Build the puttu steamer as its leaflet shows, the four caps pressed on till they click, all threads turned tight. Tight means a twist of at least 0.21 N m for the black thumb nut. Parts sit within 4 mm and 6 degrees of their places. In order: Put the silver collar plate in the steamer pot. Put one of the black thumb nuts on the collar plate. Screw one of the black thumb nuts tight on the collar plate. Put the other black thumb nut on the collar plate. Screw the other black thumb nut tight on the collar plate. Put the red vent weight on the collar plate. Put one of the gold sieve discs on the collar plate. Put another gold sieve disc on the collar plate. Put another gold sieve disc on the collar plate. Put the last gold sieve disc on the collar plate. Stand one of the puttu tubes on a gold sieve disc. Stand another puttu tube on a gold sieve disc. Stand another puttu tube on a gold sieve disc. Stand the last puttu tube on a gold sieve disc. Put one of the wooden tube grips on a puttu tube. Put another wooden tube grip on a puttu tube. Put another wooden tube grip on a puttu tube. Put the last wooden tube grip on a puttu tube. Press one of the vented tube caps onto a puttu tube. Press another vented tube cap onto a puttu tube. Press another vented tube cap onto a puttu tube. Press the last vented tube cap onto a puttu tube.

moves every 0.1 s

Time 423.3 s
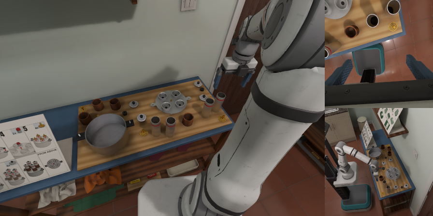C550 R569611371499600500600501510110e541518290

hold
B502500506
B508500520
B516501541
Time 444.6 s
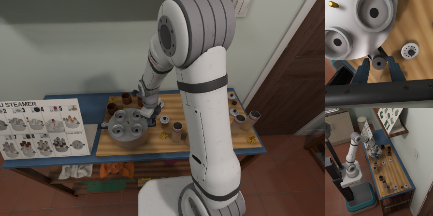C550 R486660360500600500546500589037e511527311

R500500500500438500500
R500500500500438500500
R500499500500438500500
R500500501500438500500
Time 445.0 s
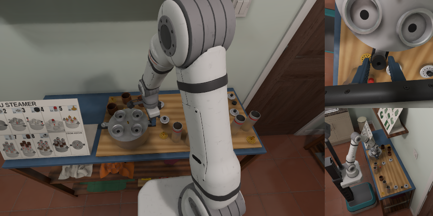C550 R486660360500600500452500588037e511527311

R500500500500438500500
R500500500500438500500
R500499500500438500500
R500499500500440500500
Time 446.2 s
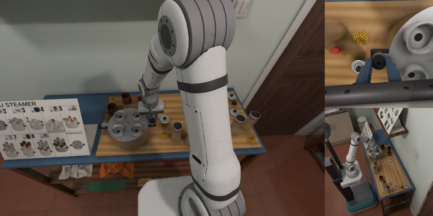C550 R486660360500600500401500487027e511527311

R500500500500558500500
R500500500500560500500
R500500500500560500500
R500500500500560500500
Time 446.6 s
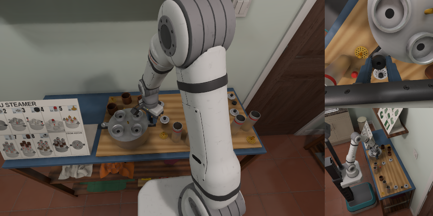C550 R486660360500600500430500571027e511527311

R500500500501560500500
R500500500501560500500
R500500500500560500500
R500500500500560500500
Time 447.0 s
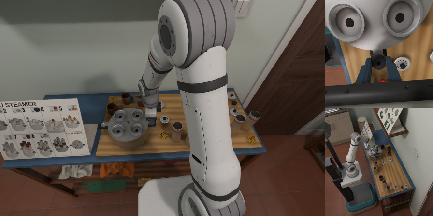C550 R486660360500600500495500600027e511527311

R500500500501560500500
R500500500501560500500
R500500500501560500500
R500500501501560500500
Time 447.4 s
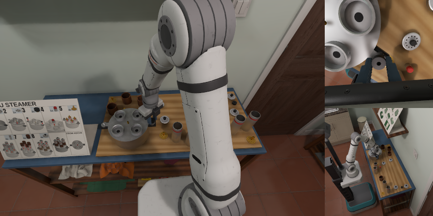C550 R486660360500600500578500563027e511527311

R500500501501560500500
R500500501501560500500
R500500501501560500500
R500500501501560500500
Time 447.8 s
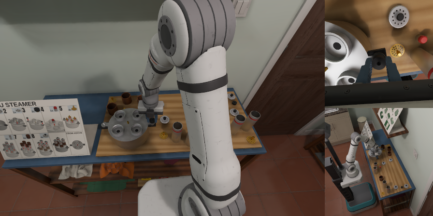C550 R486660360500600500599500485027e511527311

R500500501501560500500
R500500501500560500500
R500500501500560500500
R500500501501560499500
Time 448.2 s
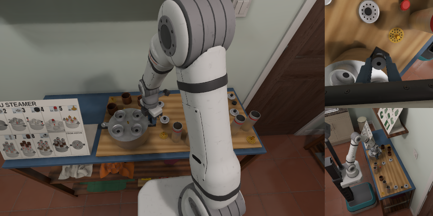C550 R486660360500600500555500417027e511527311

R501500501500560499500
R501500500500560500500
R501500500501560500500
R501500500500560500500
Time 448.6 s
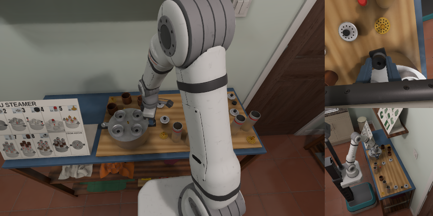C550 R486660360500600500475500403027e511527311

R501500500500560500500
R501500500501556500500
R500500500501537500500
hold
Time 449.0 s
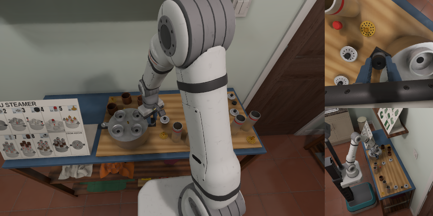C550 R486660360500600500423500437027e511527311

R500500500500503500500
hold
hold
R500500500500500500510
R500500500500500500509
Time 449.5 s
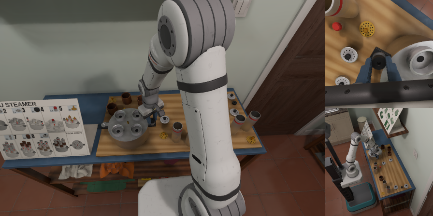C550 R486660360500600500422500437027e511528311

hold
hold
R500500500500487500500
R500500500500464500500
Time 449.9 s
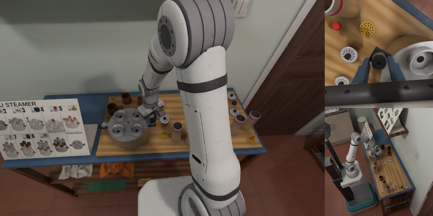C550 R486660360500600500425500433036e511528311

R500500500500446500500
R500500500500439500500
R500500500500438500500
R500500500500437500500
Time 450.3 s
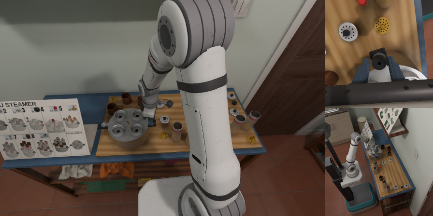C550 R486660361500600500495500400036e511528311

R501500499500437500500
R501500499500438500500
R500499500500438499500
R500499500500438499500
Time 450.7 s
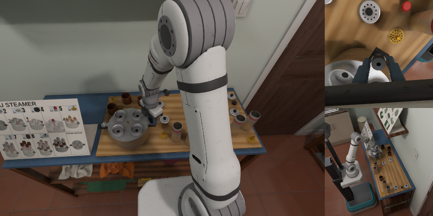C550 R486660360500600500573500432036e511528311

R500500500500438500500
R500500500499438500500
R500500500499438500500
R500500500500438500500
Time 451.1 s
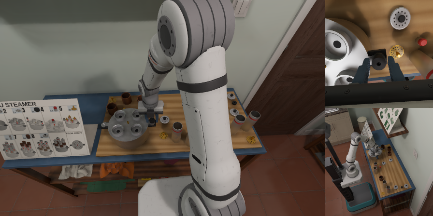C550 R486660360500600500600500501036e511528311

R500500500500438500500
R500499500500438500500
R500500500500438499500
R500500500500438500500
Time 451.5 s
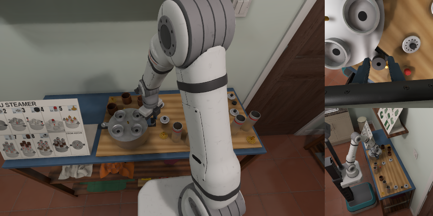C550 R486660360500600500556500583036e511527311

R500500500500438500500
R500500500500438500500
R500500500500437499500
R500499500500437499500
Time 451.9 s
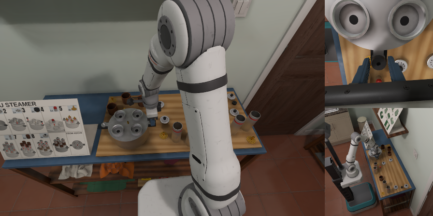C550 R486660360500600500473500596036e511528311

R500499500500438500500
R500500500499438500500
R500500500499438500500
R500500500500438500500
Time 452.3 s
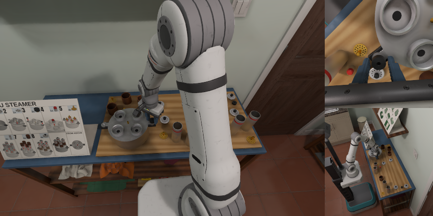C550 R486660361500600500409500542036e511528311

R500500500500444500500
R500500499500456500500
R500500500500472500478
R500500500500487500500
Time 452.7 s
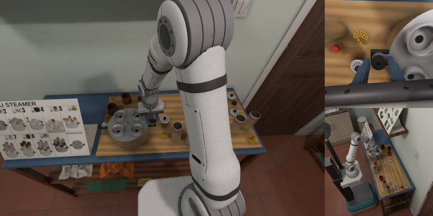C550 R486660360500600500402500480036e511528311

R500499500500496500500
hold
hold
hold
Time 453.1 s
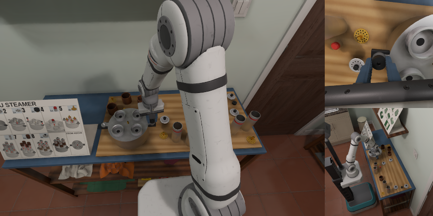C550 R486660360500600500403500477026e511528311

R500500500500513500500
R500500500500535500500
R500500500500552500500
R500500500500559500500
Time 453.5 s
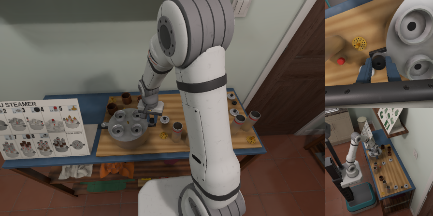C550 R486660360500600500404500527026e511528311

R500500500501560500500
R500500500501560500500
R500500500501560500500
R500500500501560501500
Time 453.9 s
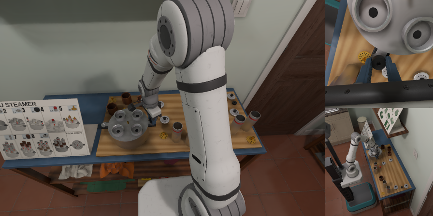C550 R486660360500600500455500590026e511528311

R500500500501560500500
R500500500501560500500
R500500500501560500500
R500500500501560500500
